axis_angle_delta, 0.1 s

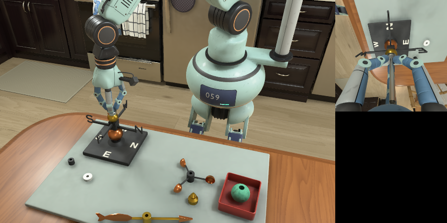R 396 -284 176, 1 -1 -100, 83 -55 1, 13, tips 0 -14 147, 10 7 145, -14 8 146. Base. Camera 1069 143 720, -76 -27 -59, -33 94 -1

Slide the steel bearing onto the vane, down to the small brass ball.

position: 0.0 0.0 -1.5; rotation: 0.36 0.93 -0.10 0.4; gripper: 1.4; thumb: 0.0 -0.2 -0.1; index: 0.1 0.0 0.1; middle: 0.0 -0.1 0.0
